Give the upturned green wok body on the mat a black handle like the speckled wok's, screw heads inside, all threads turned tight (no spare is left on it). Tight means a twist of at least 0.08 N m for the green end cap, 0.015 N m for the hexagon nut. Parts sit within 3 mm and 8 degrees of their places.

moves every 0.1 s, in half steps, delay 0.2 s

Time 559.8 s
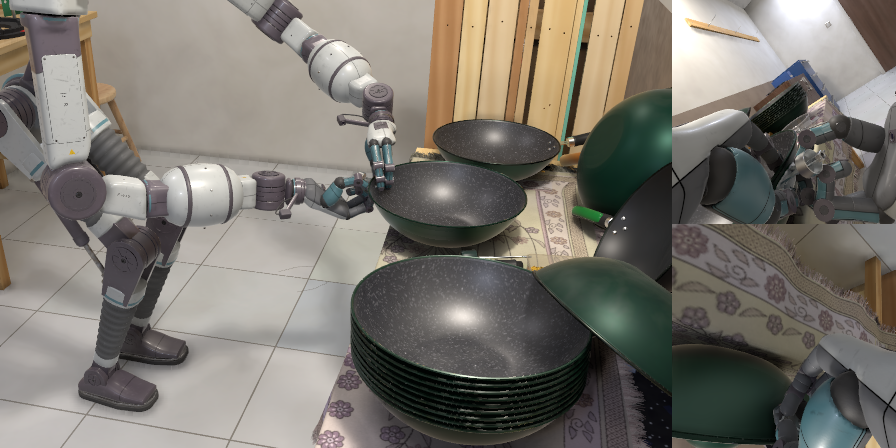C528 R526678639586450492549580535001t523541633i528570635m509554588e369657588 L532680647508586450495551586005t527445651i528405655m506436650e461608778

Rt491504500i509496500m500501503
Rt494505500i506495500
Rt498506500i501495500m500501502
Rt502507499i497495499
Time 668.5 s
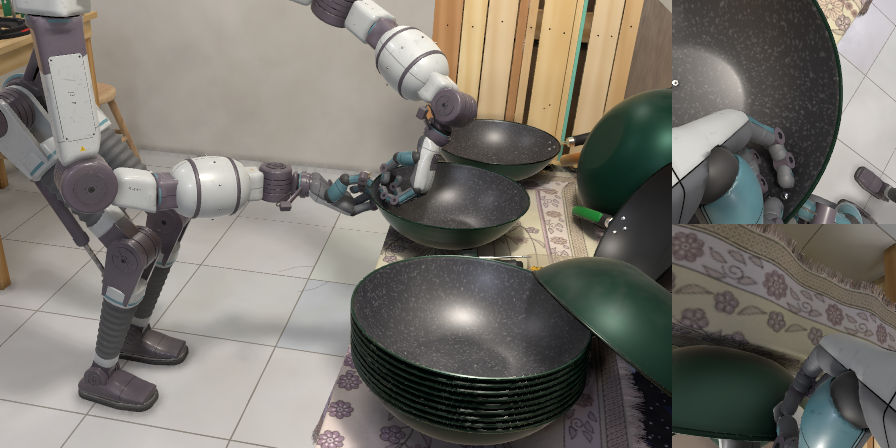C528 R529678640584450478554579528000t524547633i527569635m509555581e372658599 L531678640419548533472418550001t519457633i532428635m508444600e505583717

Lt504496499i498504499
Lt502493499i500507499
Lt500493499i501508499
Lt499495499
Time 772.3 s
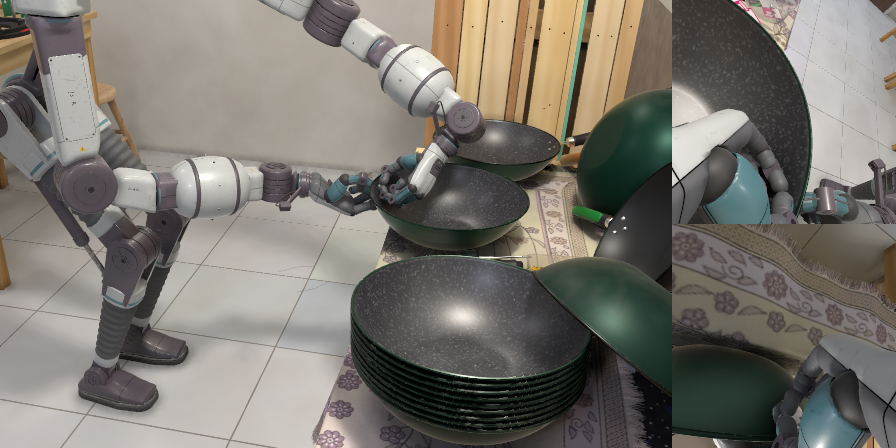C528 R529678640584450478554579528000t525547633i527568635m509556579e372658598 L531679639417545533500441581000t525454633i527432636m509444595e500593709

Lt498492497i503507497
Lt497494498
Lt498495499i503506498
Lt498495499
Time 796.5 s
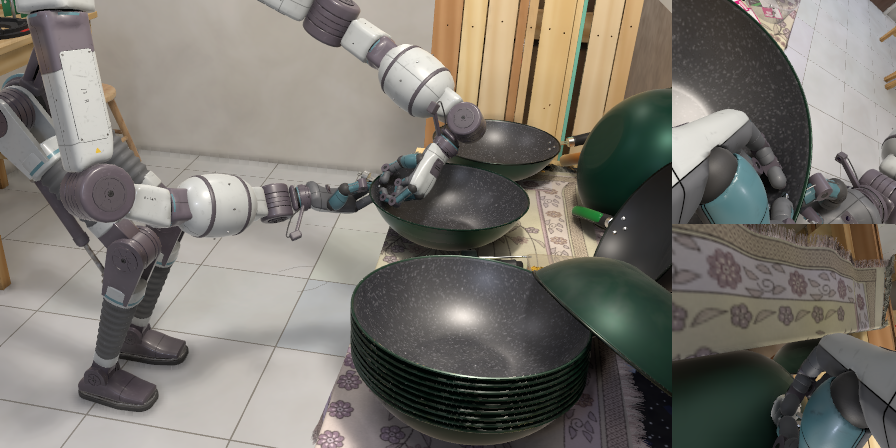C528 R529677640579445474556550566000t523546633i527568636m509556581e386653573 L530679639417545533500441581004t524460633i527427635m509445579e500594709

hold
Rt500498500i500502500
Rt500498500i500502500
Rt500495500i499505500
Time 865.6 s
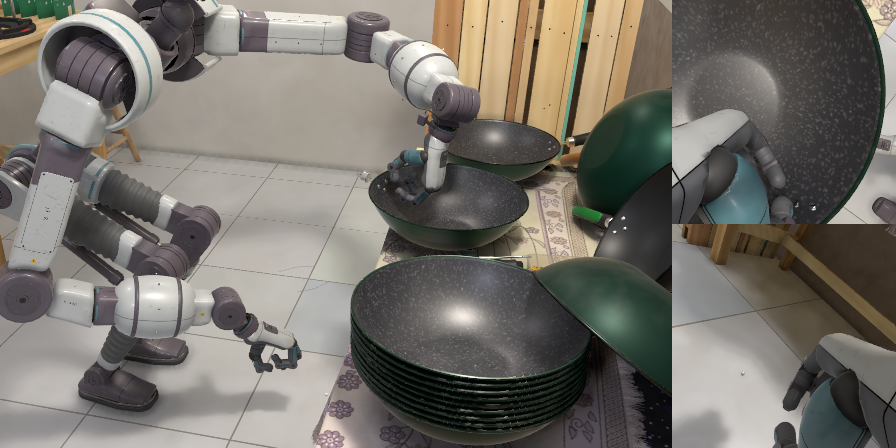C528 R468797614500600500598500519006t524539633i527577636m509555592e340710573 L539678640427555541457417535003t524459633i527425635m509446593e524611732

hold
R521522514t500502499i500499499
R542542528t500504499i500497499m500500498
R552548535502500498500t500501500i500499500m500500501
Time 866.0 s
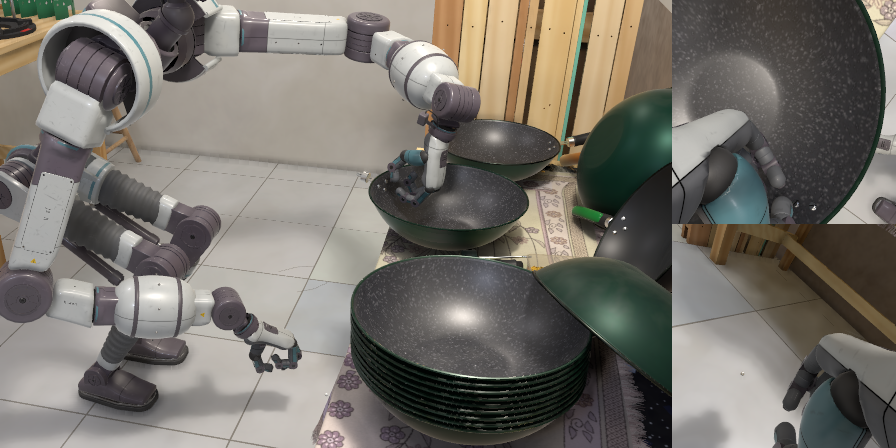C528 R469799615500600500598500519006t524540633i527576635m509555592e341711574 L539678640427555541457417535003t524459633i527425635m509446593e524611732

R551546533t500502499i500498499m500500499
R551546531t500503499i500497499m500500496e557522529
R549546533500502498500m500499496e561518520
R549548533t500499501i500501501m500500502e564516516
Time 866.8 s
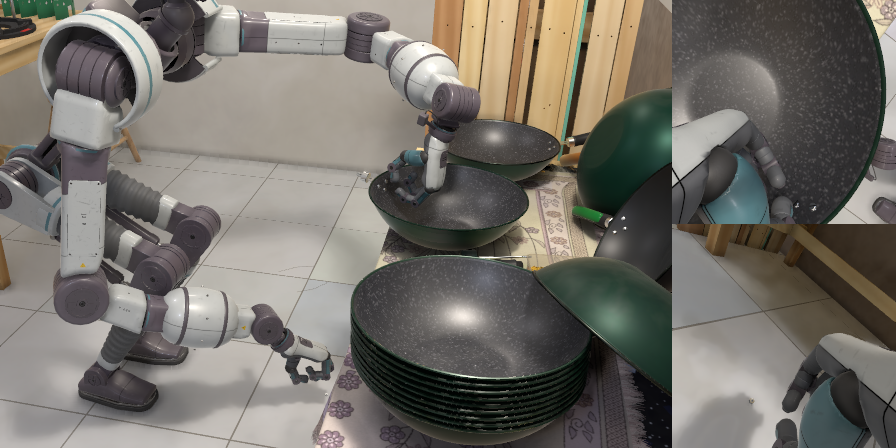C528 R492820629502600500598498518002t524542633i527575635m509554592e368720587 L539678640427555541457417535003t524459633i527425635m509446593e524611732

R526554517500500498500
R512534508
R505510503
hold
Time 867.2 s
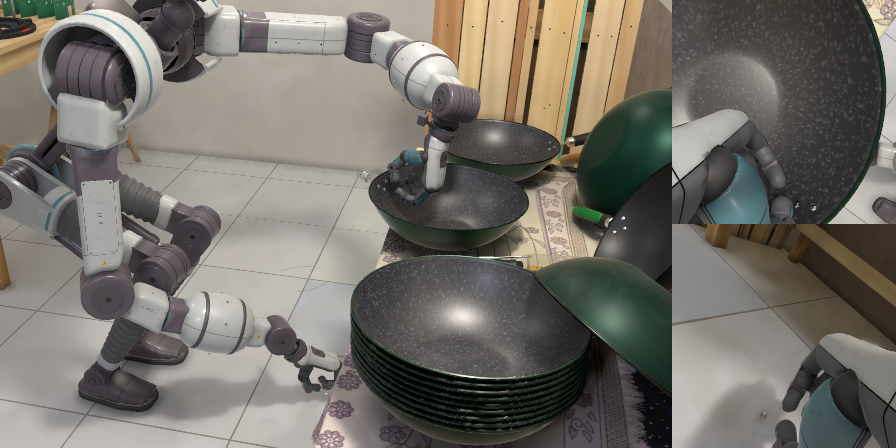C528 R498830633503600501598497518002t524542633i527575635m509554593e377721594 L539678640427555541457417535003t524459633i527425635m509446593e524611732

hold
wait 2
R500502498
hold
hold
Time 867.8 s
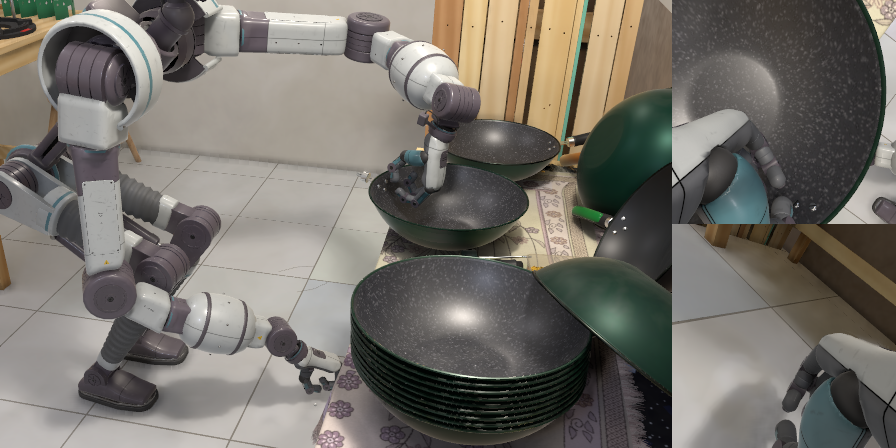C528 R498830633503600501598497518002t524542633i527575635m509554593e377721594 L539678640427555541457417535003t524459633i527425635m509446593e524611732

hold
R500470482
R500442461
R501438445
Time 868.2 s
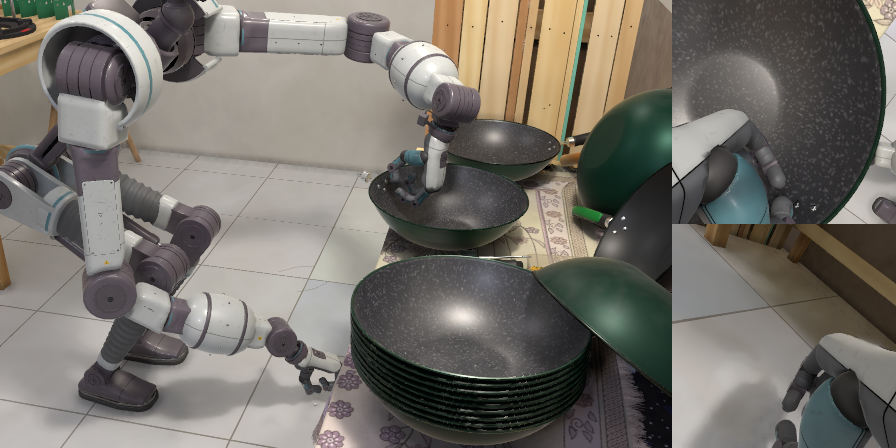C528 R498826630503600500598497518002t524542633i527575635m509554593e376721592 L539678640427555541457417535003t524459633i527425635m509446593e524611732

R504448438
R504456430
R504462430
R503476455
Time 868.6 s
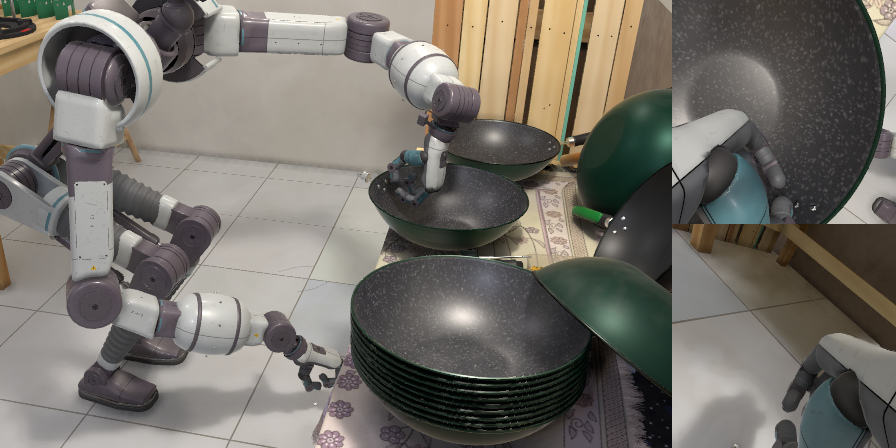C528 R498816619503600500598497518002t524542633i527575635m509554593e372719579 L539678640427555541457417535003t524459633i527425635m509446593e524611732

hold
hold
hold
R491524516500494500500
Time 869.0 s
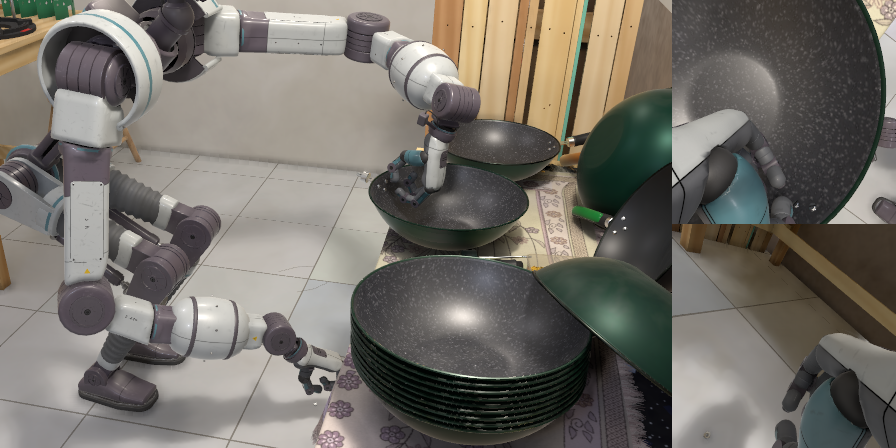C528 R499813613503600501598497518002t524542633i527575635m509554593e371718573 L539678640427555541457417535003t524459633i527425635m509446593e524611732

R482546532500488500500
R477556539500486500500
R478556535500486500500
R482560530500488500500
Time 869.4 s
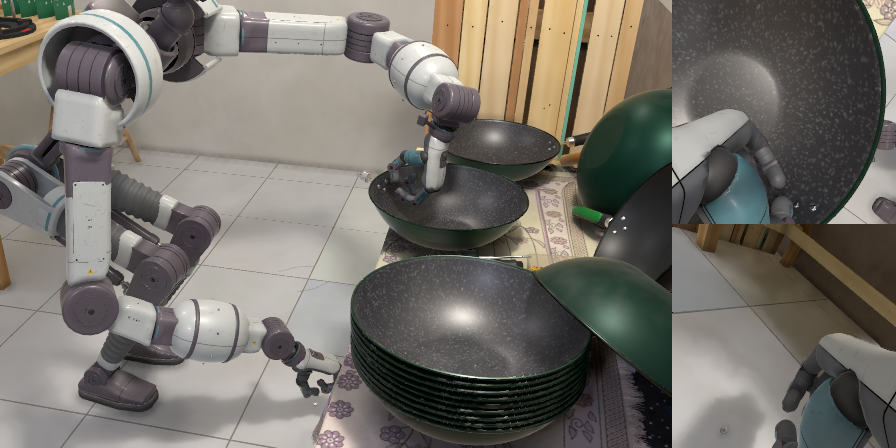C528 R496821618503600501597497525002t524542633i527575635m509554593e373718574 L539678640427555541457417535003t524459633i527425635m509446593e524611732

R488556523500492500500
R493534514
hold
hold
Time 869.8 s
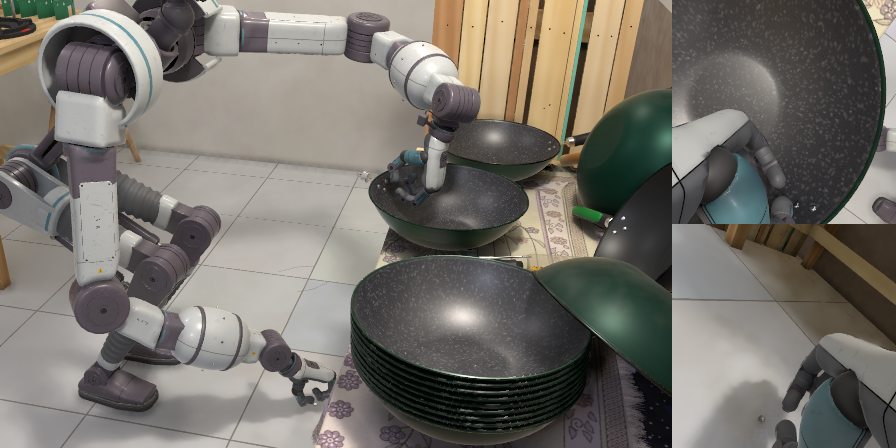C528 R493832623503600501595497531003t524542633i527575635m509554593e378719576 L539678640427555541457417535003t524459633i527425635m509446593e524611732

R500500500
R500502502
R498508509
R495512517
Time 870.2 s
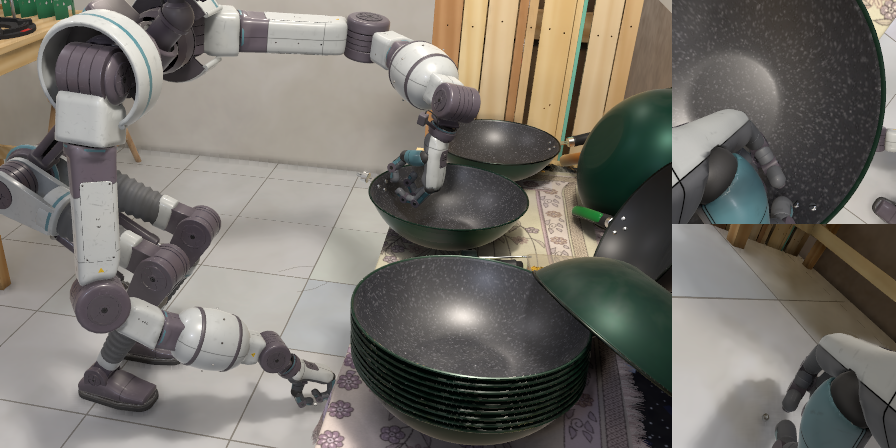C528 R493832624503600501595497531003t524542633i527575635m509554593e378719577 L539678640427555541457417535003t524459633i527425635m509446593e524611732

R496516519
R497518515
R497512507
R498504502
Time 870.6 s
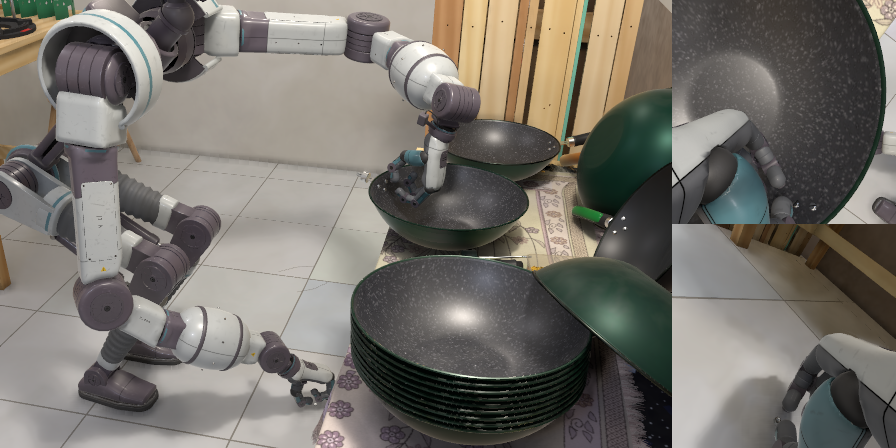C528 R492835627503600501595497531003t524542633i527575635m509554593e378720581 L539678640427555541457417535003t524459633i527425635m509446593e524611732

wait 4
R500502500
hold
R500502500
R500502500
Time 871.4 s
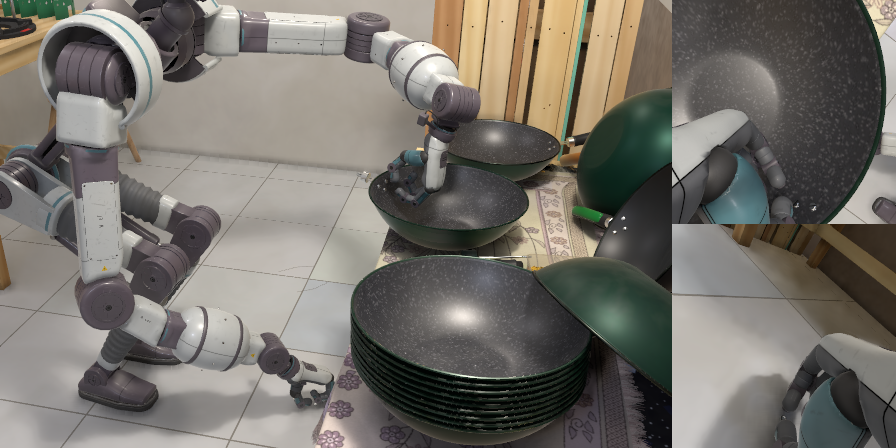C528 R492836627503600501595497531003t524542633i527575635m509554593e378720581 L539678640427555541457417535003t524459633i527425635m509446593e524611732

R500502500
R500502500
R500502500
R500502500
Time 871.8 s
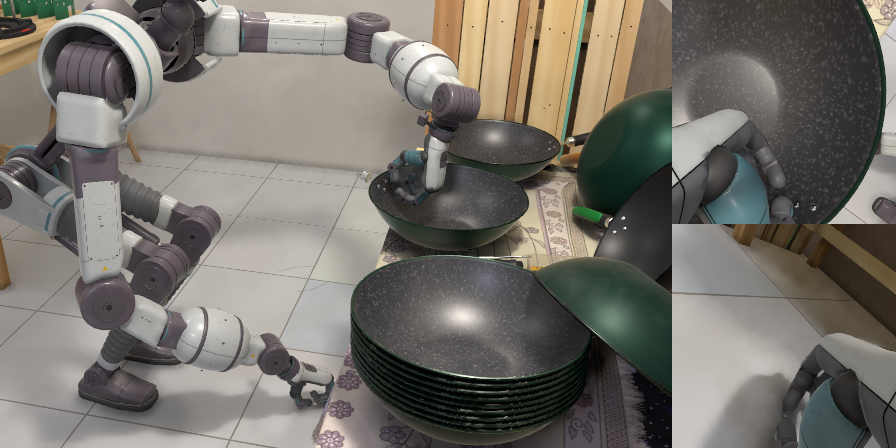C528 R492836627503600501595497531003t524542633i527575635m509554593e379720581 L539678640427555541457417535003t524459633i527425635m509446593e524611732

R500502500
R500502500
R502502500
R502502500
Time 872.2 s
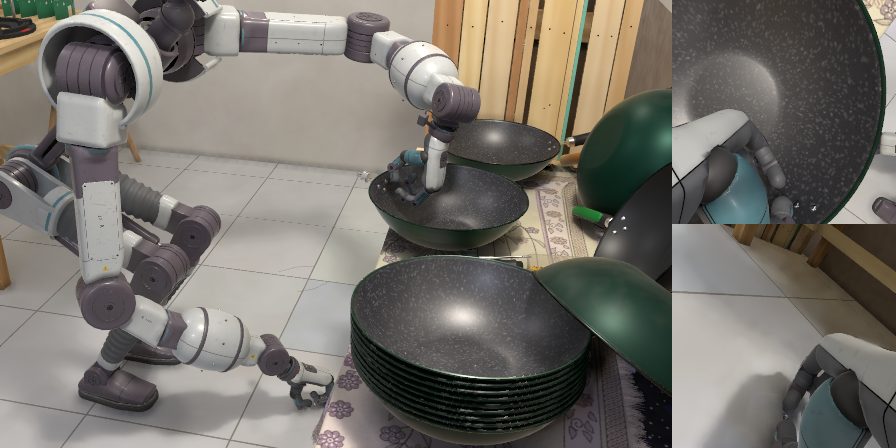C528 R492837627503600501595497531003t524542633i527575635m509554593e379720581 L539678640427555541457417535003t524459633i527425635m509446593e524611732

R500502500
R498504500
hold
R500500500
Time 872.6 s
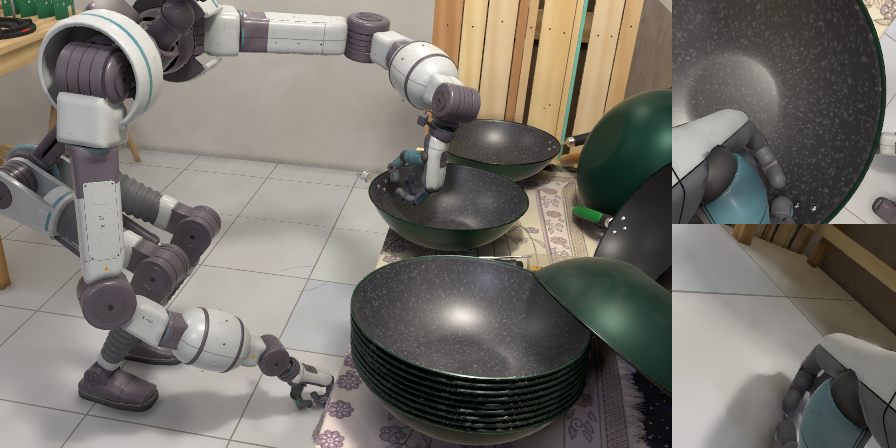C528 R492837627503600501595497531003t524542633i527575635m509554593e379720582 L539678640427555541457417535003t524459633i527425635m509446593e524611732

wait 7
R500502500
hold
R500504500
hold
R500500500
Ri499500501
hold
hold
hold
Ri500501500
Rt500502500i500498500
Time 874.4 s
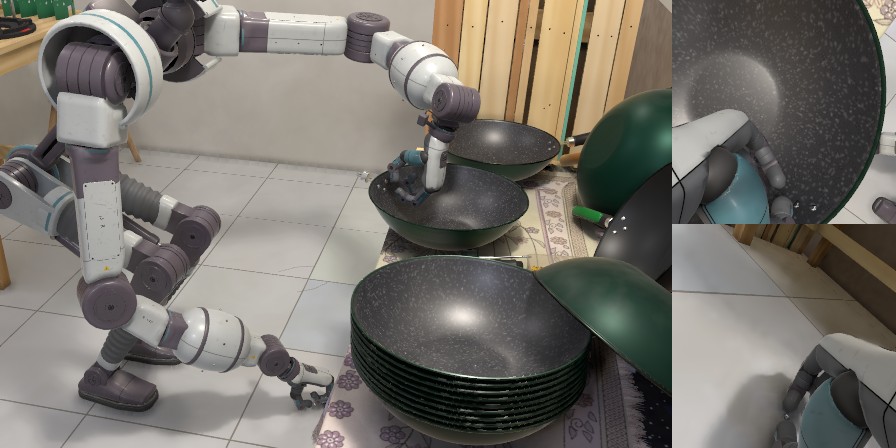C528 R492837627503600501595497531002t524542633i527574635m509554593e379720582 L539678640427555541457417535003t524459633i527425635m509446593e524611732

R502502498t500505500i501495500
R504500497
Rt500504500i501495500
R502502500t500504500i501495500
Ri500495500
Rt500500499i500499499m500500499
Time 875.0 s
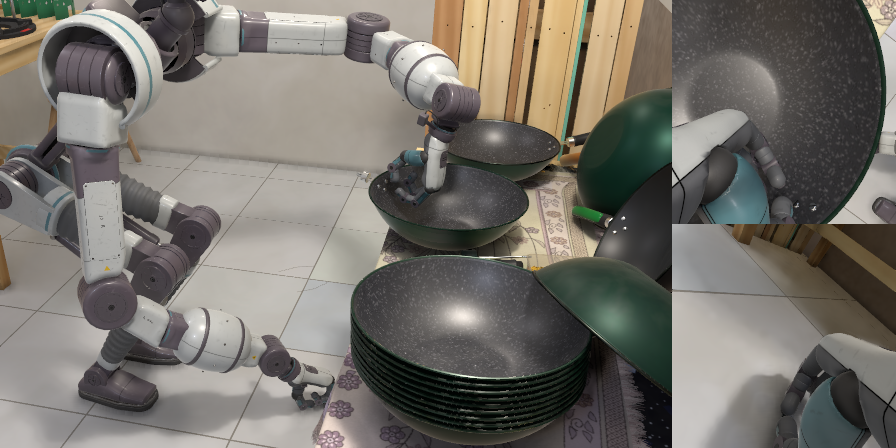C528 R492837627503600501595497531000t524546633i528569635m509554593e380720581 L539678640427555541457417535003t524459633i527425635m509446593e524611732

Rt500503498i500498498m500500497
Rm500499496
R500500500t501504498i501496498m500499496
R500496500i501496499m500500496
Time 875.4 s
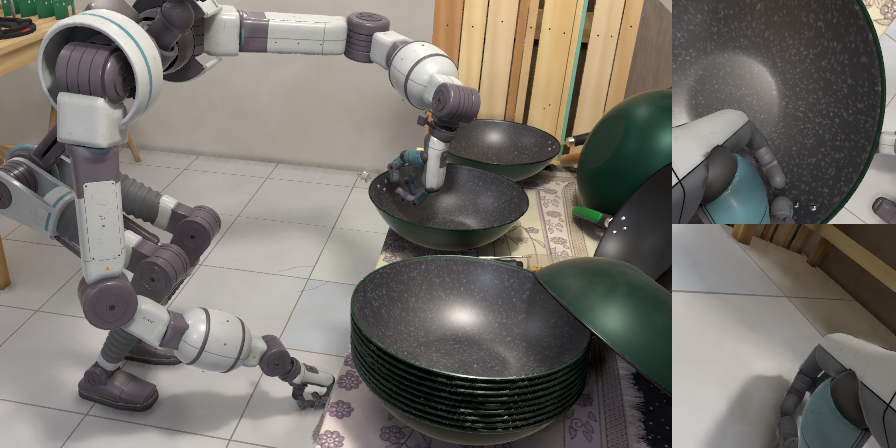C528 R492837627503600501595497531000t524546633i527568635m509554591e380720581 L539678640427555541457417535003t524459633i527425635m509446593e524611732

R500494500
R500492502t501505498i501495498m500500497
Rt501506498m500500497
hold
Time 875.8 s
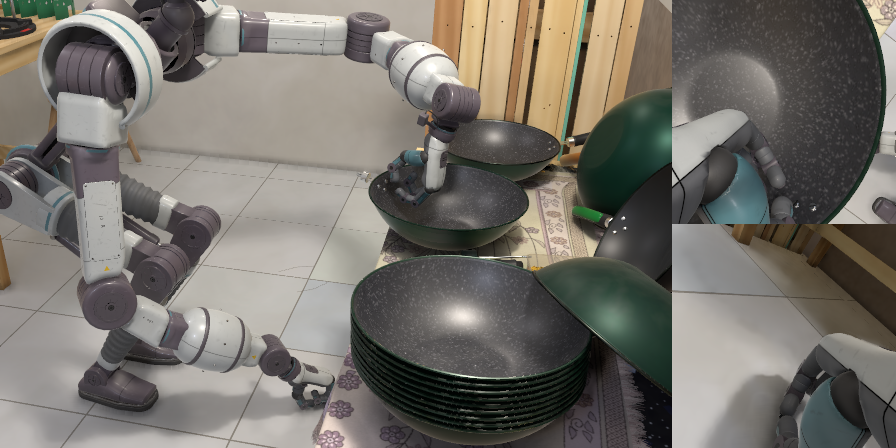C528 R492836627503600501595497531000t524546633i528568636m509554587e379720581 L539678640427555541457417535003t524459633i527425635m509446593e524611732

Rt501507497i501494497m500500497
Ri501493496m500500497
hold
Rt501508496m500501497
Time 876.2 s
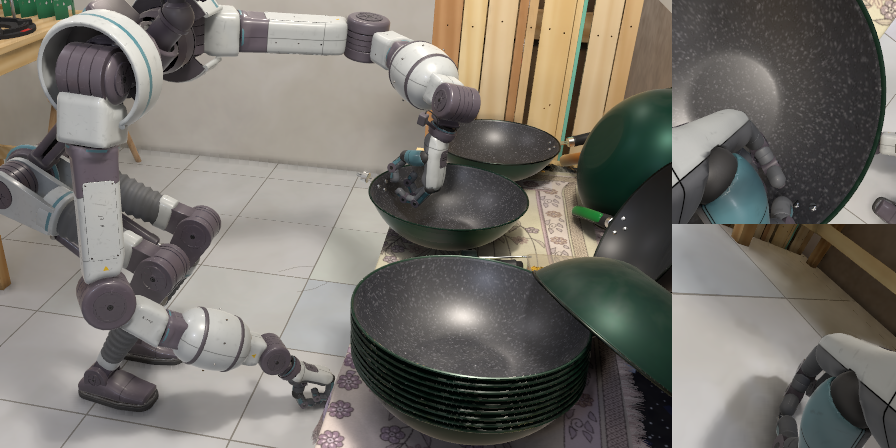C528 R492836627503600501595497531000t524547633i528568636m509554584e379720581 L539678640427555541457417535003t524459633i527425635m509446593e524611732

hold
hold
R500498500m500501498
hold
R500500500
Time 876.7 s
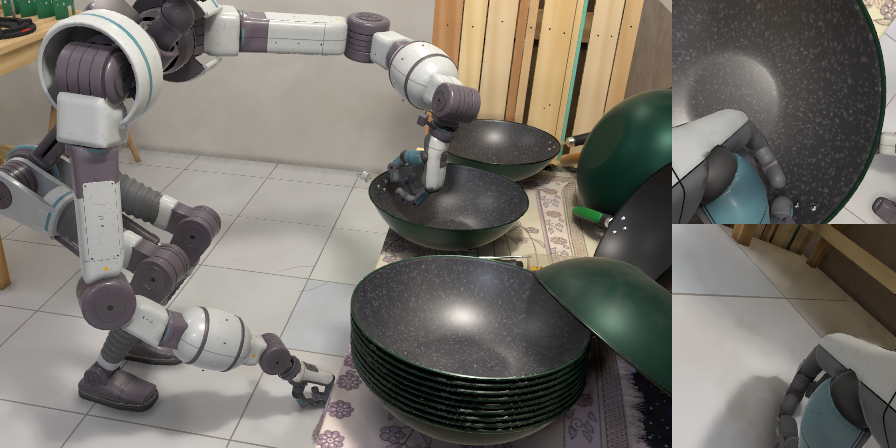C528 R492836627503600501595497531000t524547633i528568636m509555579e379720581 L539678640427555541457417535003t524459633i527425635m509446593e524611732

hold
Re506498491
Re515496473
Re522492459
Re527490454
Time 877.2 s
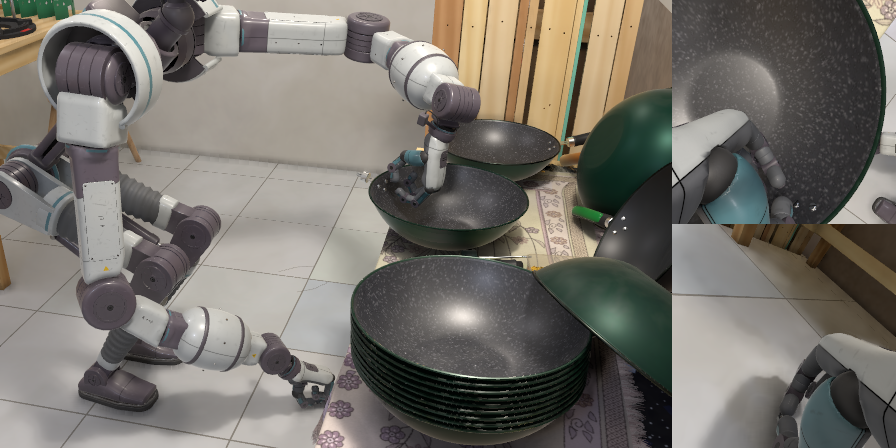C528 R492836627503600501595497531000t524547633i528568636m509556579e380720579 L539678640427555541457417535003t524459633i527425635m509446593e524611732

Re530490455
Re530488457
R498500500e533488459
R498494498e530486457
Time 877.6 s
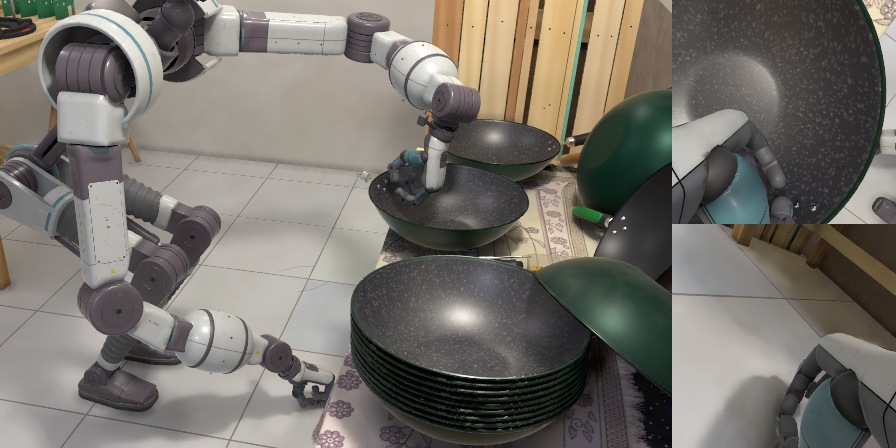C528 R493836627503600500595497531000t524547633i528568636m509556579e386718570 L539678640427555541457417535003t524459633i527425635m509446593e524611732

R500458500e512482447
R498418500500498500500
R495398505491496494500
R491396508481496485500
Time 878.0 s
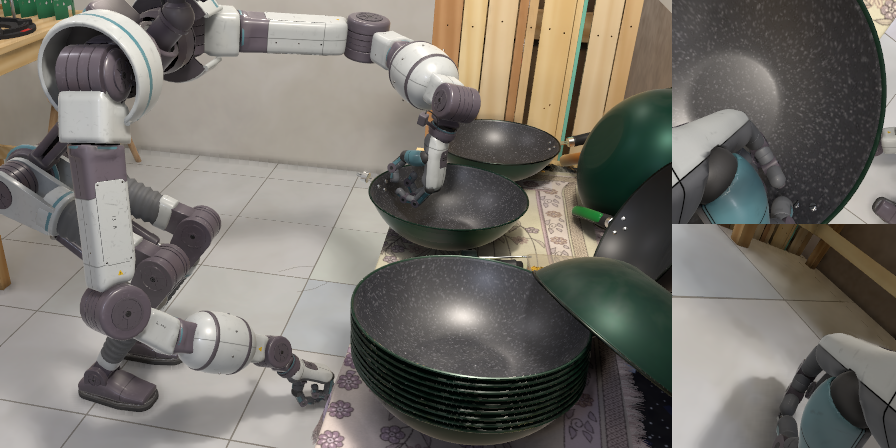C528 R493830627504600500595496531000t524547633i528568636m509556579e388714559 L539678640427555541457417535003t524459633i527425635m509446593e524611732

R492398510475494478500e442498497
R492398510473494477500e451498498
R490398512473494477500
R490398512473494477500e463498499
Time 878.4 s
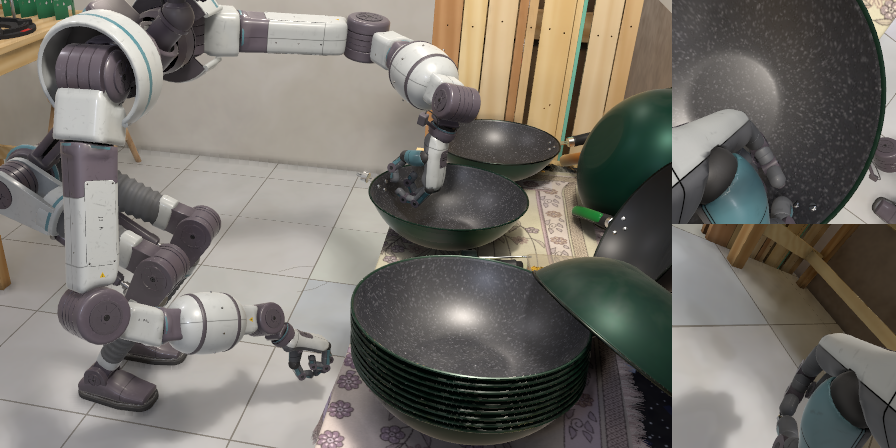C528 R491807628515598487593490535000t524547633i528568636m509556579e377713556 L539678640427555541457417535003t524459633i527425635m509446593e524611732

R492400510471494477500e480494492
R491400508471494477500e502490479
R492400510471494477500e531484459
R494402509471494477500e557480450
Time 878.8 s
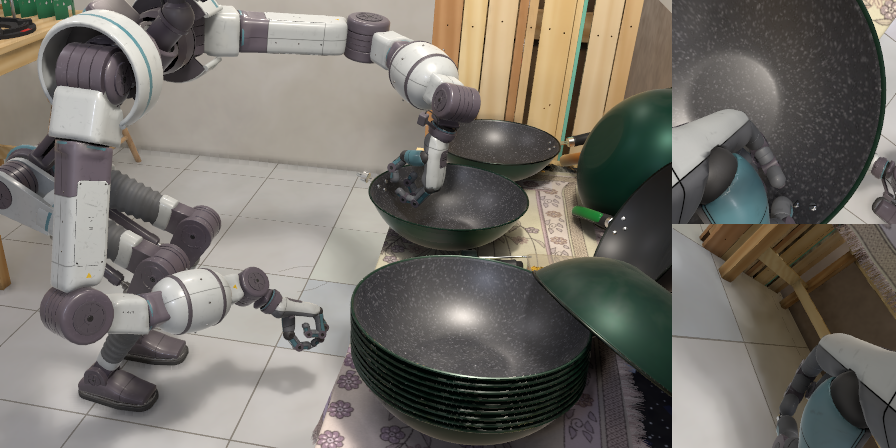C528 R490784630532590469589483542000t524547633i528568636m509556579e373711553 L539678640427555541457417535003t524459633i527425635m509446593e524611732

R498406511471494477500e569480456
R502412512471494477500e569484470
R509420516471494477500e565492489
R516428521471494477500e554500504
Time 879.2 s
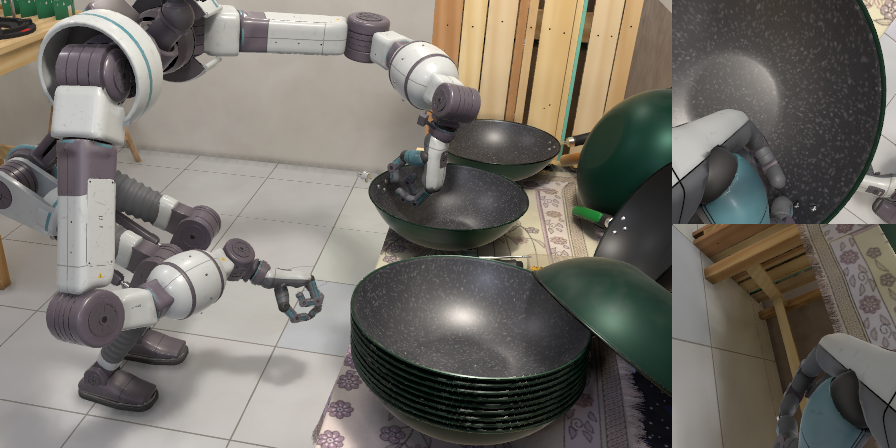C528 R490763631548575454583477550000t524547633i528568636m509556579e386707544 L539678640427555541457417535003t524459633i527425635m509446593e524611732

R523432524471494477500e551502512
R525432524471494477500
R525434524473494477500e519510525
R523436524473494477500
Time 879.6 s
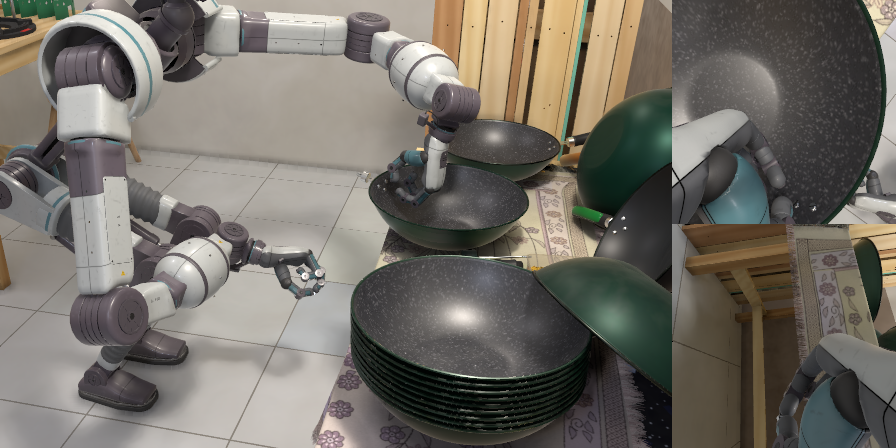C528 R494746635562555443576475559000t524547633i528568636m509556579e397707546 L539678640427555541457417535003t524459633i527425635m509446593e524611732

R525434524473494477500
R525436524471494477500
R525436524471492477500e541498510
R525436522473492477500e544494504
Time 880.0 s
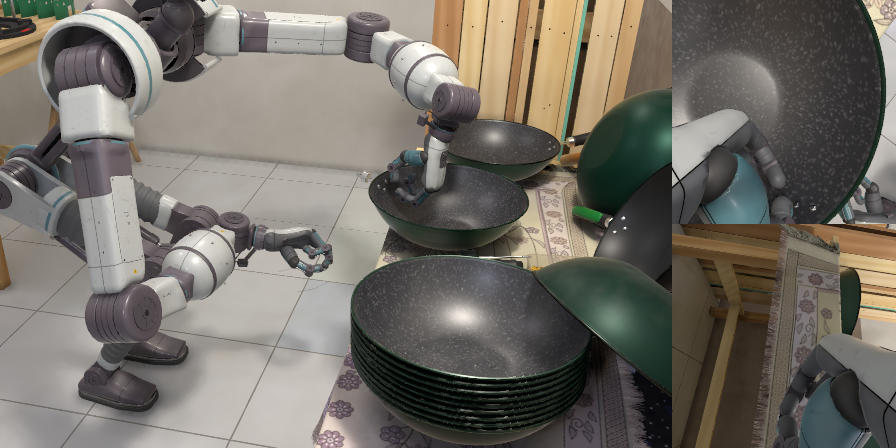C528 R501729641573528437569477569000t524547633i528568636m509556579e401709551 L539678640427555541457417535003t524459633i527425635m509446593e524611732

R526436519473494475500e542494504
R525436522473494475500e540492504
R525436522473494477500e541490502
R528434519473494477500e542486498
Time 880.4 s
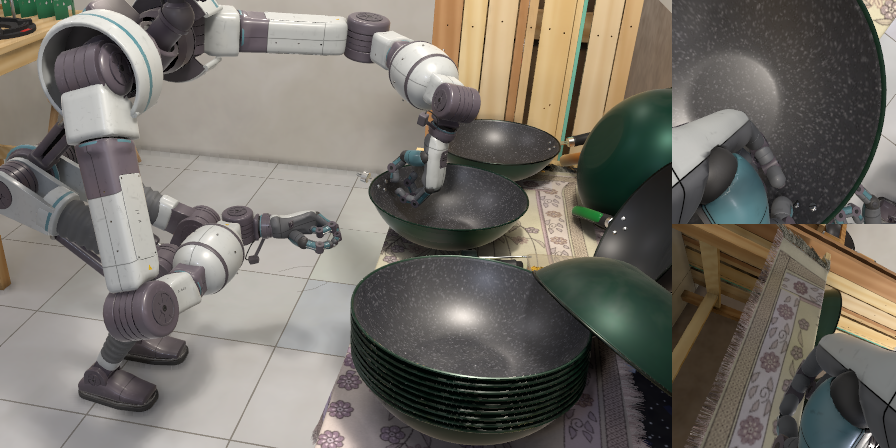C528 R506715645578505438562480576000t524547633i528568636m509556579e410708552 L539678640427555541457417535003t524459633i527425635m509446593e524611732

R528436519473492477500e544484493
R528438517473492477500e545480491
R534442507473494477500e547476482
R542444498473494477500e548468474
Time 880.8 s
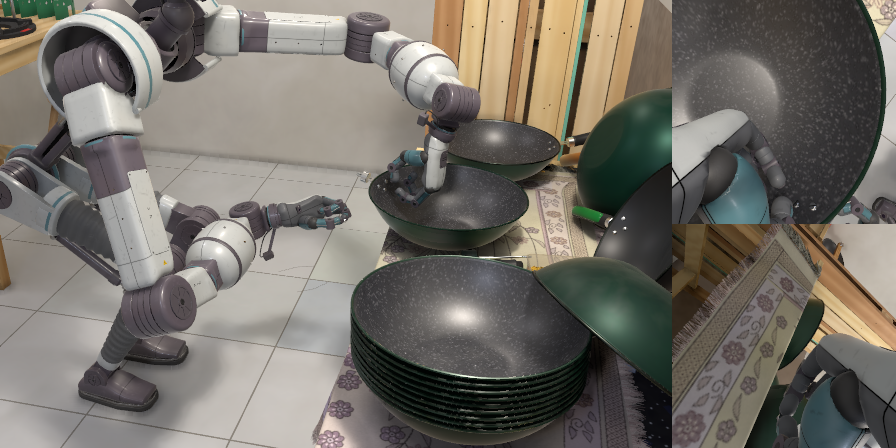C528 R512700649580479443555486582000t524547633i528568636m509556579e420704551 L539678640427555541457417535003t524459633i527425635m509446593e524611732

R552450484473492477500e547458462
R556458473473492479500t502507497e542454455
R537476480483496487500e527470470
R513492491
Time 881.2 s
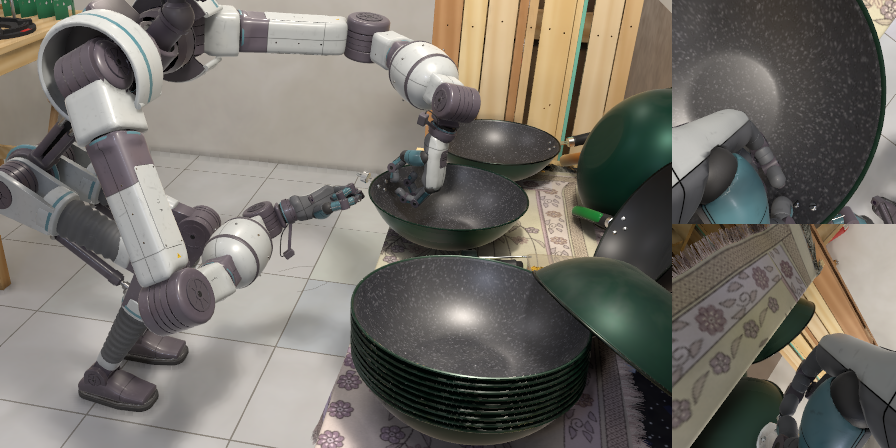C528 R521687648576455454549495587000t524547633i528568636m509556579e430696544 L539678640427555541457417535003t524459633i527425635m509446593e524611732

hold
R500500500
Rt501504498i500496498
R504496499m500500501 L496504503
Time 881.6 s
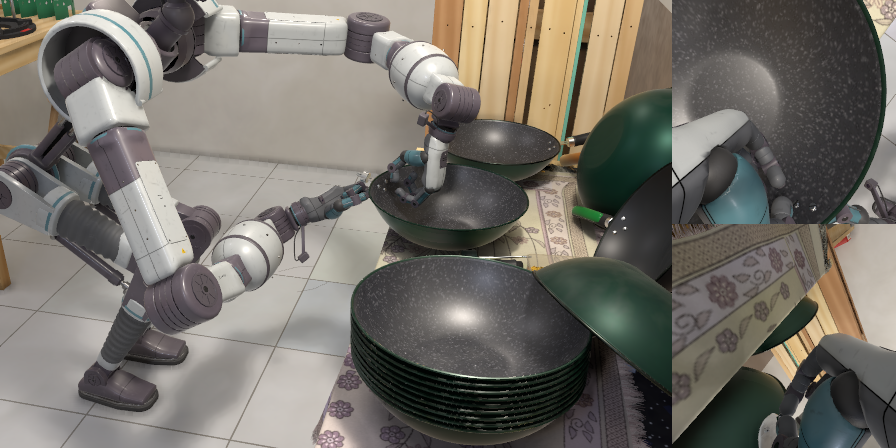C528 R524685646575450457548497588000t525547634i528568636m509556579e431695542 L539678640427555541457417535003t524459633i527425635m509446593e524611732

R507492496m500500502 L491506506
R509492496 L487508507
R509492496m500499502 L487508507
R509492494 L489508506
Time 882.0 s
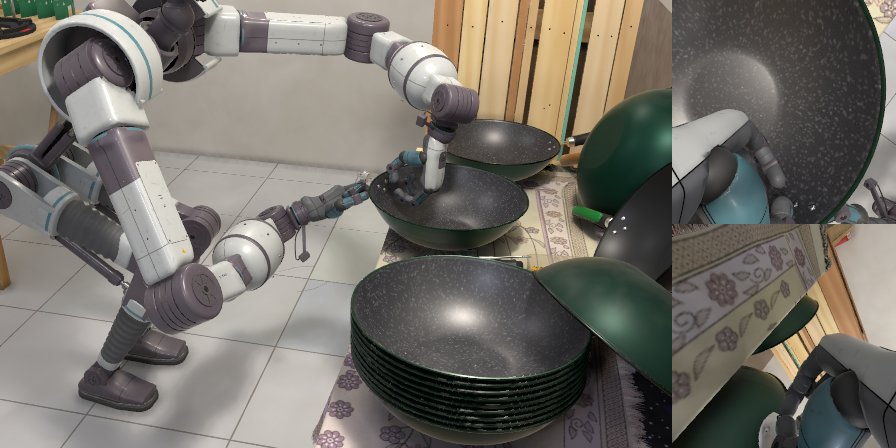C528 R526684646575450457548497588000t525547634i527568636m509556580e431694542 L538679641427555541457417535003t524459633i527425635m509446593e523612734

R509492494 L489508506
R509492494 L489508506
R509492494 L489508506
hold
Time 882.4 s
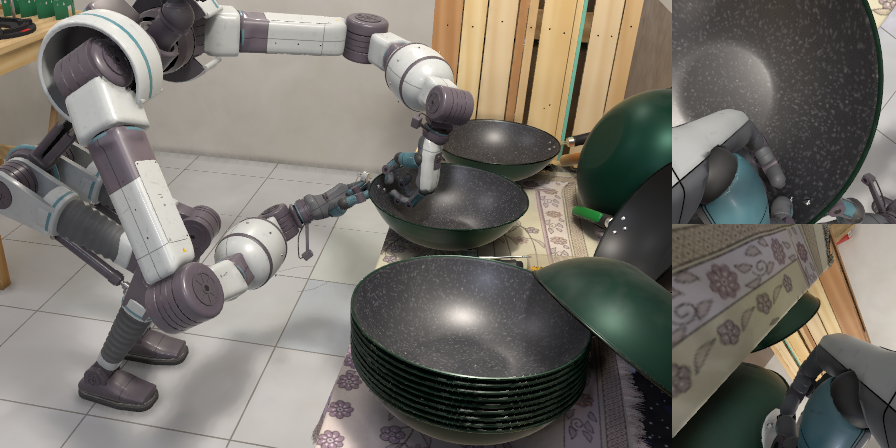C528 R527682645575450457548497588000t525547634i527568636m509555581e432693541 L535680642427555541457417535003t524459633i527425635m509446593e523613736

L498502500
R500500500
hold
R496502501
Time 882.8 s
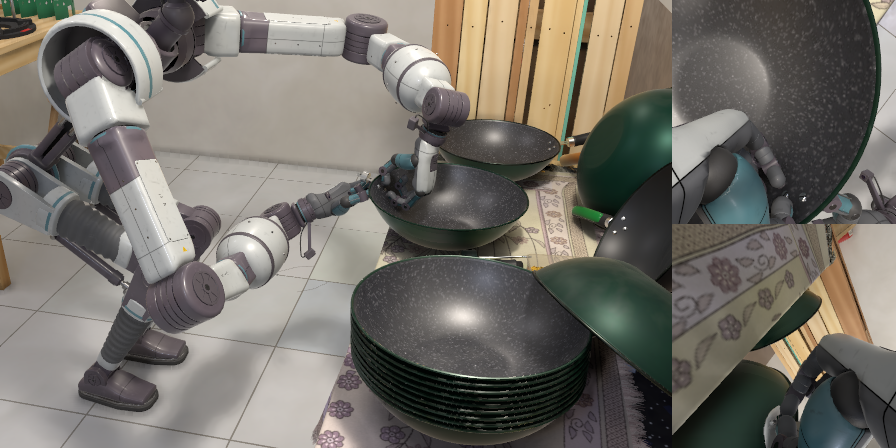C528 R528681644575450457548497588000t525547634i527568636m509555581e432693541 L534681643427555541457417535003t524459633i527425635m509446593e523613736

R475516499502500502500
R453530491507502505500e468512494
R457528460517504513500e456506476
R471516426524506520500e448494455
R479510406529508523500e445482442 Li500499501
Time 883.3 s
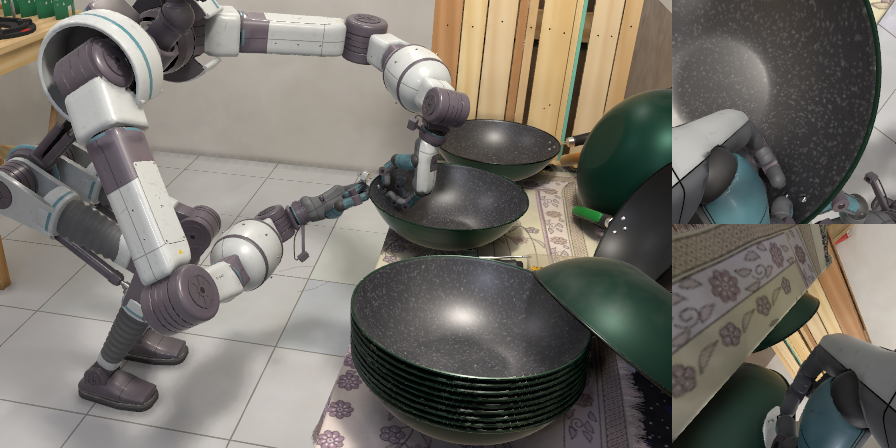C528 R522685643576454454549495587000t525547634i527568636m509555581e426695538 L534681643427555541457417535003t524459633i527425635m509446593e523613736

R482508400529508523500t500504498e447474437
R484506397529508523500i501495497m500501499e448468435
R485506397529508523500t500505498e448462435
R486506399529508523500t500506497i501494496m500501498e449456437
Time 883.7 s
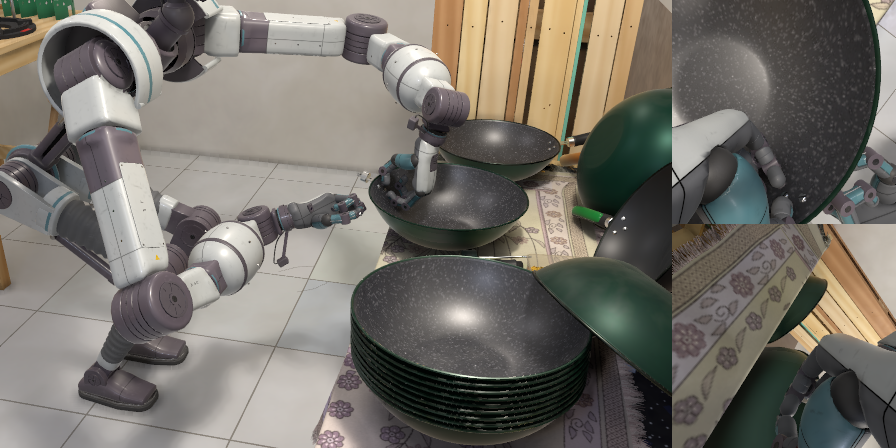C528 R517689619580482442556485582000t525547634i527568636m509555581e414689525 L534681643427555541457417535003t524459633i527425635m509446593e523613737

R487504403529508523500i501493496e453450438
R494502420527508523500t501508496e465456450
R500500437527508523500m500500499e478462464
R505496456529510523500e491472475
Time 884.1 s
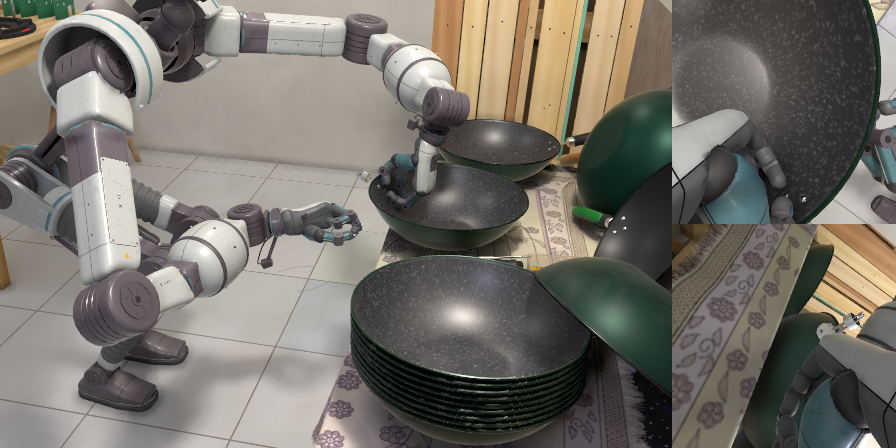C528 R514691600578505437562479575000t525547634i527568636m509556579e404679511 L534681643427555541457417535003t524459633i527425636m509446593e523613737

R512492467529508523500t501507497e503476483 Li499499500
R513492471529508523500t501507496e507476482
R513492471529508525500t501505497i501495497
R513492471529508525500t501504498i501496498
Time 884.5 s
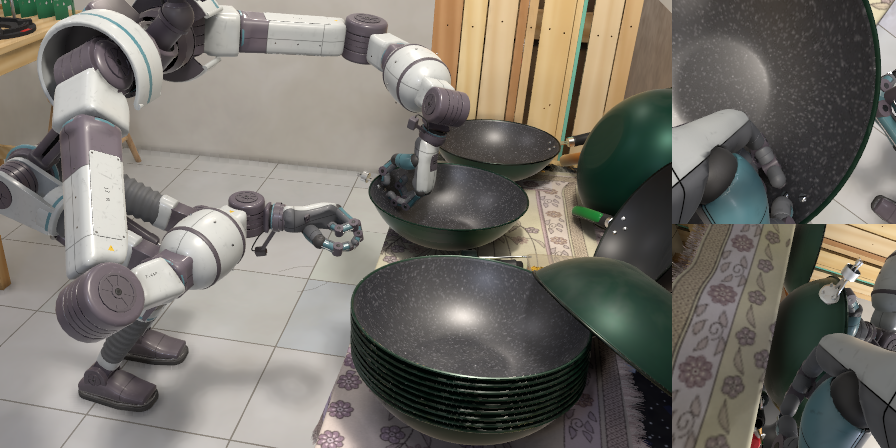C528 R516691590570534437571474565000t525547634i527568636m509556579e404673506 L534681643427555541457417535003t524459633i527425635m509446593e523613736

R515492471529508523500t500504498m500500501
R515492471529508523500m500499502
R514494469529508523500
R514494469529506523500
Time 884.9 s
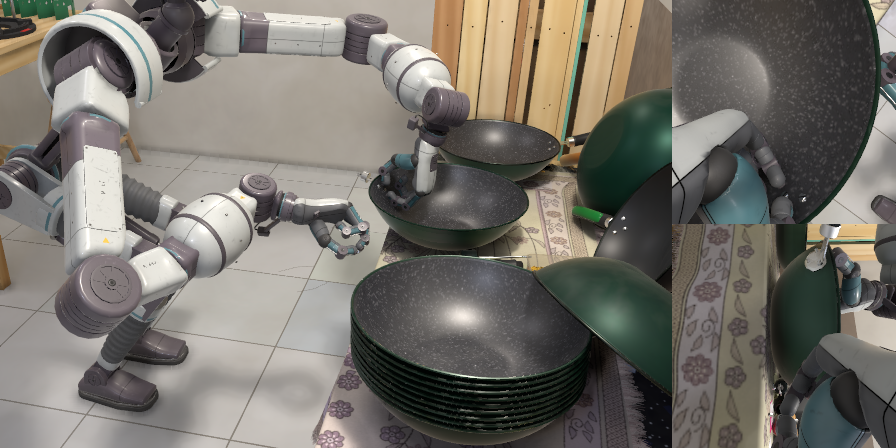C528 R518691584558559444579474555000t525547634i528568636m509556579e405666502 L534681643427555541457417535003t524459633i526425635m509446593e523613736

R514494469529506525500e505454475
R514494467529508525500e503454475
R516494468529508523500t501505498e500458478
R516496466529508523500t501504498m500501499
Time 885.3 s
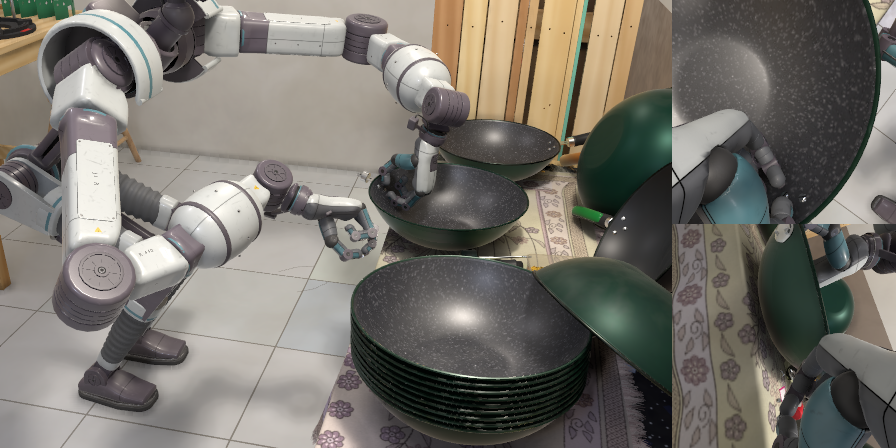C528 R520691578546577455585477547000t524547634i528568636m509555580e405657497 L534681643427555541457417535003t524459633i526425635m509446593e523613736

R514496467529506523500t501505498
R514496467529506523500t501505497i501495497
R518498468529508525500m500500499
R525504473529508525500
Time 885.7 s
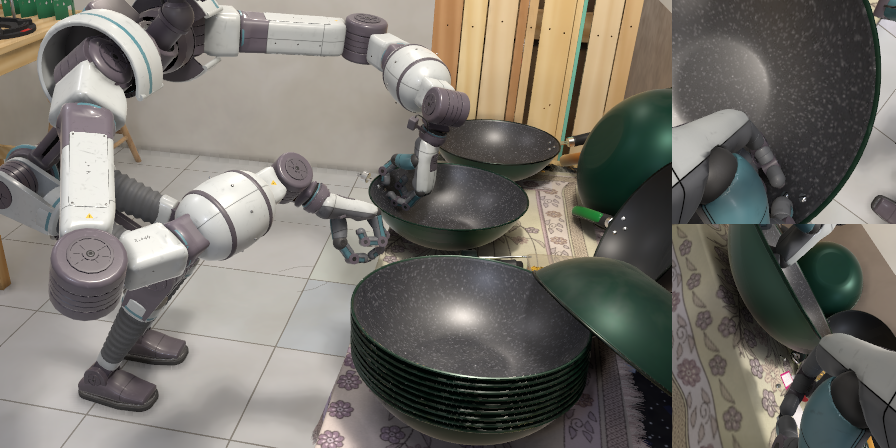C528 R523691571527592473592484537000t525547634i528568636m509556580e404649493 L534681643427555541457417535003t524459633i526425635m509446593e523613736

R533512479529506523500t500505498
R540522486529506523500t500504498i500496498
R543528491527508521500m500500501
R530518498517506513500m500500502
